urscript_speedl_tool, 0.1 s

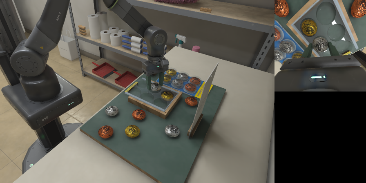R 96 505 661, 6 99 -12, -90 0 -44, 55. Base. Camera 573, 2 64 77, 100 -3 0

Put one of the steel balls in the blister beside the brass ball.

speedl(in_tool([-0.004, -0.001, 0.000, 0.00, 0.00, 0.00]), a=5)
rq_move(103)
set_base([0.000, 0.000, 0.00])
